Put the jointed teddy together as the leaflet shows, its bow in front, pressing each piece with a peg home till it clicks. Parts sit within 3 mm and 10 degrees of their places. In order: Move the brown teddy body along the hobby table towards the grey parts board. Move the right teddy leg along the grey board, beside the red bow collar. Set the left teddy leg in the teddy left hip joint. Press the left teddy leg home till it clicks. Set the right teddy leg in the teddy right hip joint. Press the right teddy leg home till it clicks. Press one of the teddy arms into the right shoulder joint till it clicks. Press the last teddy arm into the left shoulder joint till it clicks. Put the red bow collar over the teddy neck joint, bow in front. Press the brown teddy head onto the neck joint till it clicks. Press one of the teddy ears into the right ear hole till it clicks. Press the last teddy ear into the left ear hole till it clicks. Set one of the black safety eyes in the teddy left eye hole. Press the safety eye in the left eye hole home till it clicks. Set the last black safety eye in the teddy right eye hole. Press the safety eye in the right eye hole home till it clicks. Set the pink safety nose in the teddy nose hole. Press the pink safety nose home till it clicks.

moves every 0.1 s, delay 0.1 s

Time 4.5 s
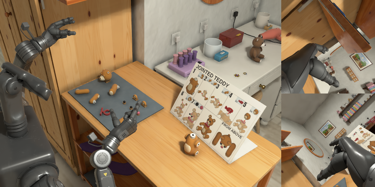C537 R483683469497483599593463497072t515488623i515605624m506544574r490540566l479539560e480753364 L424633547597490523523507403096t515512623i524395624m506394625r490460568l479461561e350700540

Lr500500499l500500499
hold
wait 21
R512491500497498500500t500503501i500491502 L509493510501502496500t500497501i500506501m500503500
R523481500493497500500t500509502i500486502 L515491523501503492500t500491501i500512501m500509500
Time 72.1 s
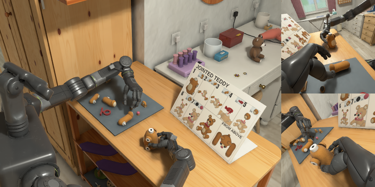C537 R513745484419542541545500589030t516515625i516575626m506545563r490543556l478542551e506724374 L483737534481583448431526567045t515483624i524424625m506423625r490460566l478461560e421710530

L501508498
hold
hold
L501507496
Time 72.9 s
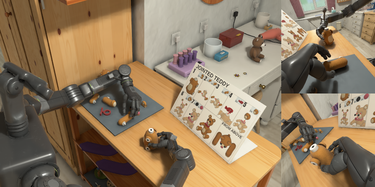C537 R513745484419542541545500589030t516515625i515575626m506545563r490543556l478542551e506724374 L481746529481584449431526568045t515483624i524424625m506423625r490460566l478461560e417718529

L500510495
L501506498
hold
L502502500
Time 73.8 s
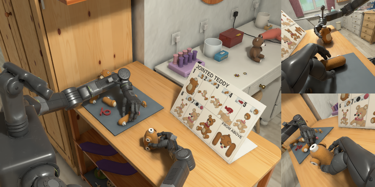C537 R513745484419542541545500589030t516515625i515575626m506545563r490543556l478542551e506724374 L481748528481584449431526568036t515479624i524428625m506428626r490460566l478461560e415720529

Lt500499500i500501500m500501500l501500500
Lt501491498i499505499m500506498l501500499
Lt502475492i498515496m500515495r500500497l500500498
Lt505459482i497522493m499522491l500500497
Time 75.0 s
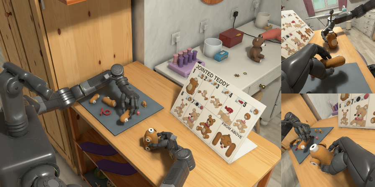C537 R513745484419542541545500589030t515515625i515575625m506545563r490543556l478542551e506724374 L482737524494584446417525549028t515474624i523431625m506431625r490459558l479460553e402724533

L504494475499480500500t501486496i499508498m500508497l500499498
L504498474500479500500t501486497i499507499m500507498r500499498
L503500473500480500500t501482495i499508498m500509497l500499499
L503502473499480500500t502475492i499512497m500512496r499498499
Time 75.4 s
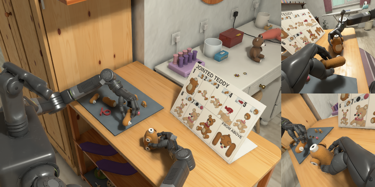C537 R513745484419542541545500589030t515515625i515575625m506545563r490543556l478542551e506724374 L483735514509584447406525524029t515476624i524432625m506432625r490458556l478458551e390730532

L503504473499480500500t502474492
L503506473500479500500i498513497m500513496
Rt499520496i502479495 L503506472500479500500m499513495
L503506472499480500500
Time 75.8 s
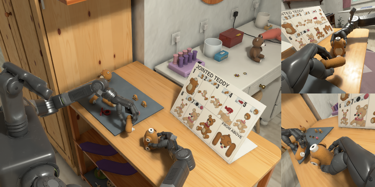C537 R513745484419542541545500589030t515515625i515575625m506545563r490543556l478542551e506724374 L484737503524584452403526496028t514475624i524432626m506432625r489457556l478458551e381734530

L503507472499480500500t503477493i499511497m499512496
L503508473500480500500t503478494i499510497m500511496
L503509473500479500500t502480494
Rt500522496i503478495 L504509473500479500500t502480495i499509498m500510497
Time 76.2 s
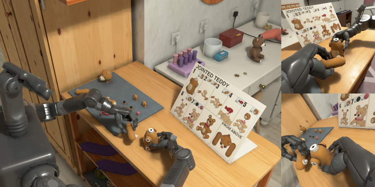C537 R513745484419542541545500589030t515515624i515575625m506545563r490543556l478542551e506724374 L485739493537584460408526470028t515475624i524432625m506432625r489457556l478458551e381742524

L504510473500479500500t502481495
L504510473500479500500
L504511474500479500500
L505511474501479500500t501482496i499508498m500509497
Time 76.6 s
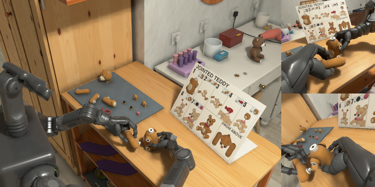C537 R513745484419542541545500589030t515515624i516575626m506545563r490543556l478542551e506724374 L486742482547583472421526445029t515475624i524432626m506432626r489457556l478458551e387754508

Rt499523495i502477494 L505512474501479501500t501483496
L506512475500480501500t501484496i499507498m500508497
L507514476500480501500t501485496e509514461
L509514481501480500500e511506475
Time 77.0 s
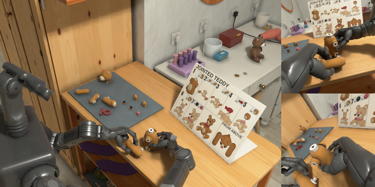C537 R513745484419542541545500589030t515515624i516575626m506545563r490543556l478542551e506724374 L488746473553584486439525425029t515476624i524432626m506432626r489457556l478458551e394761489

L512513491501481500500e512502485
L514509502501484500500t502482496i499508498e509500491
Rt500522496 L512505510500489501500t502480495m500509497e504500496
L509503510500494501500t502479494i499509497m500510496e498500502
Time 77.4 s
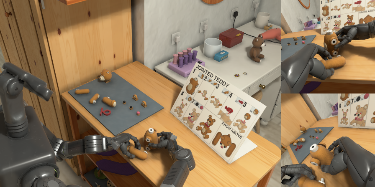C537 R513745484419542541545500589030t515515624i516575626m506545563r490543556l478542551e506724374 L492750472555584499458526413029t515476624i524432625m506432626r489457556l478458551e401761483

hold
Lt502481495
L502501500t502479494
Lt502477494i498510498m499511496
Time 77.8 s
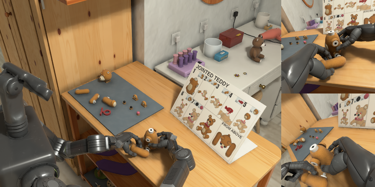C537 R513745484419542541545500589030t515515624i516575625m506545563r490543556l478542551e506724374 L493750474554584500459526412029t515476624i524433625m507432626r489457556l478458551e402761484

L502501500500499500500t503476493m499512496
L501502500499498500500
L500502500498497501500t502477493
L501502501t502479494m500511496
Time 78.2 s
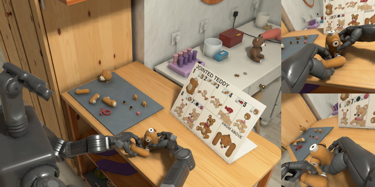C537 R513745484419542541545500589030t515515624i516575625m506545563r490543556l478542551e506724374 L493750474554584500461525411028t516475624i524432625m506432626r489457556l478458551e402761483

hold
L503502502t501481495i499509497m500510496
L503502503
L503502504t501482495
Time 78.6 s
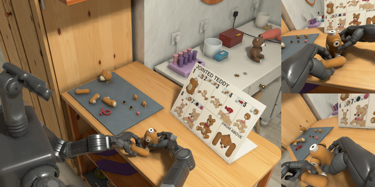C537 R513745484419542541545500589030t515515624i516575625m506545563r490543556l478542551e506724374 L493750475554584500462524411029t515476624i524432625m507432626r489457556l478458551e403761483

L503502503t501480495
L504501503t502478494i498510498m499511496
L504501504t502476493
hold
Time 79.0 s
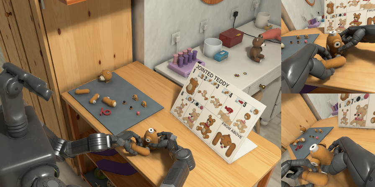C537 R513745484419542541545500589030t515515624i516575625m506545563r490543556l478542551e506724374 L494750476554584499462524411029t515476624i524433625m506432626r489457556l478458551e403761483

Lt503478494
hold
Lt503479495i499509498
hold
Lt501490498i500504499m500505498
Lt500499500i499500500m500499500
Lt500501500i500499500
Lt500501500i500498500m500498500
Lt500501500i500497500m500498500
Lt500502500i500497500m500497500
Lt500507499i500492500m500492500r500502504l500502503
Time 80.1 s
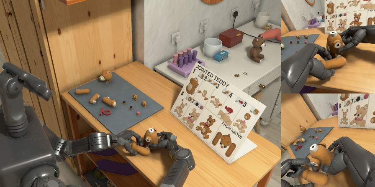C537 R513745484419542541545500589030t515515624i516575625m506545563r490543556l478542551e506724374 L494750477554584500462524411035t514479625i524430625m506430626r489457556l478458551e403761484

Lt501514499i500487500m500487500r500501504l500501503
Lt501514499i500485500m500486499r500502507l501502506
Lt500509500i500490500r500500504l501501503
Lr500500504
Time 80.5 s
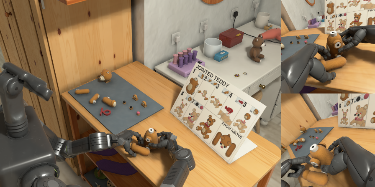C537 R513745484419542541545500589030t515515624i516575625m506545563r490543556l478542551e506724374 L494750477554584500462524411061t515492624i523417626m506416625r490459561l478460555e403761484

Lt500500501i500496500r500500502l500500502
L502502500r500500502
Li501495499r500500502
L502502499501498498500l501500501
L503501498504493495500t500500499r500501501l501500501
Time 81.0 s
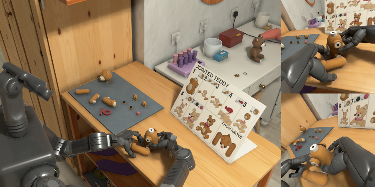C537 R513745484419542541545500589030t515515624i516575625m506545563r490543556l478542551e506724374 L493750477555584500463525411065t515493625i523415625m506413625r490459565l478460558e403761483

L504500496507489492500i501495500
L504500495509487490500r500501501l500501501
L504499495509487489500
L504499495509487489500e497502492
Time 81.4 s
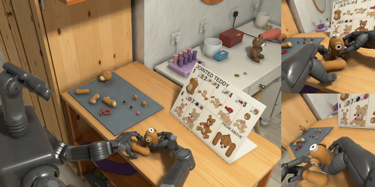C537 R513745484419542541545500589030t515515624i516575625m506545563r490543556l478542551e506724374 L495749476563575519482538409067t515493624i524410625m506413625r490460566l478461559e403762478

L504499495509486489500i500501500e499501493
L504499495509486489500i500503500e501501491
L504500495509486489500e502501490
L504500494509487489500e505499494
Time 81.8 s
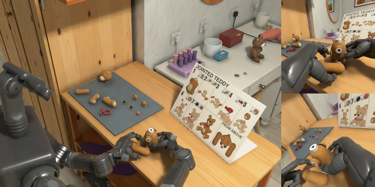C537 R513745484419542541545500589030t515515624i516575625m506545563r490543556l478542551e506724374 L496747475568561540506550414066t515493624i524412625m506413625r490460566l478461559e406761473

L504500494508487489500e510496500
L504500496507488490500e514494505
L504500497506491493500e511495506
hold
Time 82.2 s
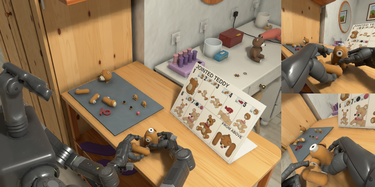C537 R513745484419542541545500589030t515515624i516575625m506545563r490543556l478542551e506724374 L497746474568547557526556422065t515493624i524413625m506413625r490460566l478461559e413759472

L502501499501499499500
hold
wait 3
L502503500
hold
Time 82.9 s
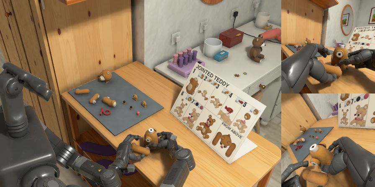C537 R513745484419542541545500589030t515515624i516575625m506545563r490543556l478542551e506724374 L497746474568545558528557423065t515493624i524413625m506413625r490460566l478461559e414758472

L502503500
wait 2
R502504500 L502502501
R502506499 L503501502e497500509
R502508498 L504501504e499499512
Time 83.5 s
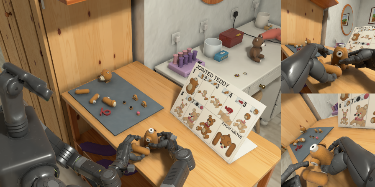C537 R513745484419542541545500589030t516515624i516575625m506545563r490543556l478542551e506724374 L497746474568546558528557422066t515493624i524413625m506413625r490460566l478461559e414758473

R501510498 L504501505e500499514
R500511497t500523496i502476494 L505502506t501498501e499499514
R500511496t500524495i502474493 L506502507e498499513
R500511496t499525494i502470491 L506502508t501496501
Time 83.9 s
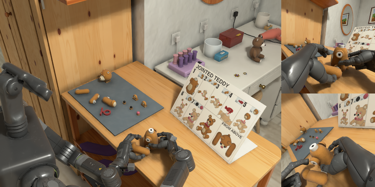C537 R513745483419542542545499589029t517518624i517577626m506545563r490543556l478542551e506725374 L497745475568546557527556422070t514497624i524413625m506413625r490460566l478461559e415757476

R499511495t498526494i502467491 L507503509t502493501
R499511495t499527493i503463489 L508503510t502492501e493503504
R499511494t499527493i503462488 L508503512t503490501e493503504
R499511494t501531490i503457486 L508503513t503488501
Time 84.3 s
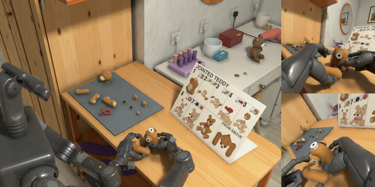C537 R512745482419542542546499589026t518522624i518581626m506545563r490543556l478542551e506725373 L498745476569547555526556421073t513500624i524413625m506413625r490460566l478461559e415757476

R503503501500500500500t502536486i504451482 L502502500500500500500t504486501
Rt502536485i505446480 Lt504484501
Ri503446480 L502502499t504483501
Rt501537484i506448481
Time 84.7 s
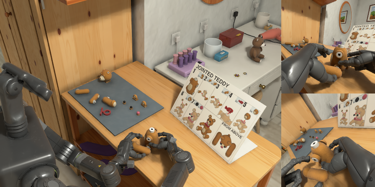C537 R513745483420541543546498589024t518525624i515583625m506545563r490543556l478542551e506725373 L498745476569548554524555420066t515493624i524413625m506413625r490460566l478461559e414758476

R501504498
hold
Rt500534485
Rt499528489i505451485 L501501498e497500507
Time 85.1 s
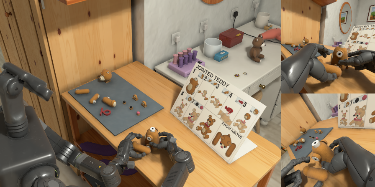C537 R513745483420542543546498589024t518526623i516585625m506545563r490543556l478542551e506725372 L498745476569548554525555420064t515492625i524413625m506413625r490460566l478461559e414758476

R502503500t499525491i505453487 L498502491t502492500e501498509
R503502502t498524491i504455488 L495503486e503497509
R505502504t499523493i505459490 L494504483e501499505
R505503504t500523493i506465492 L496504486t499506500
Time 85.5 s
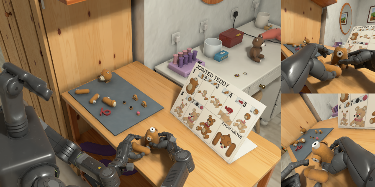C537 R513745484420542543546498589027t515521624i513580625m506545563r490543556l478542551e506725373 L496745472569547555526555421057t517485625i524413625m506413625r490460566l478461559e417756477

Rt500521495i505473495 Lt498508499
Rt499517497i503480497
Rt498514497i502483497
Rt498513498i502485498 Lt499502500
